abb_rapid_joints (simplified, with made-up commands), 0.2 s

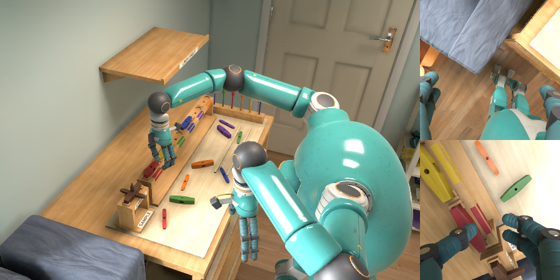R joints 114 40 -85 66 -75 88 89, 583 -82 174, -1 0 -100, -78 63 1, 31, tips 0 -25 145, 12 24 147, -12 24 147. L joints 116 104 -66 131 -56 101 -13, 301 300 292, 0 0 -100, 34 -94 0, 126, tips 0 75 145, 12 -74 147, -12 -74 147. Torso joints 450. Base. Camera 334 991 1063, 6 -81 -59, -99 -11 4
T_ROB_R: MoveAbsJ [113.6,39.9,-84.5,65.8,-75.3,88.5,88.5], v10, fine, tool0;
T_ROB_R: g_MoveTo 31.5;
T_ROB_R: Set_thumb [0.0,-24.9,145.1];
T_ROB_R: Set_index [11.5,23.7,146.6];
T_ROB_R: Set_middle [-11.5,23.7,146.5];
T_ROB_L: MoveAbsJ [115.6,104.0,-65.9,131.2,-55.7,100.7,-12.6], v10, fine, tool0;
T_ROB_L: g_MoveTo 126.1;
T_ROB_L: Set_thumb [0.0,75.1,145.4];
T_ROB_L: Set_index [11.5,-74.1,146.5];
T_ROB_L: Set_middle [-11.5,-74.1,146.5];
Set_torso [449.7];
Set_base [0.0,0.0,0.0];

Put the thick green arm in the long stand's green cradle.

T_ROB_R: MoveAbsJ [113.1,43.3,-87.8,78.5,-74.8,82.6,118.1], v300, fine, tool0;
T_ROB_R: g_MoveTo 31.6;
T_ROB_R: Set_thumb [0.0,-24.2,145.1];
T_ROB_R: Set_index [11.5,23.2,146.6];
T_ROB_R: Set_middle [-11.5,23.1,146.5];
T_ROB_L: MoveAbsJ [115.7,104.0,-65.8,131.1,-55.7,100.8,-12.6], v10, fine, tool0;
Set_base [-0.1,-0.1,0.0];
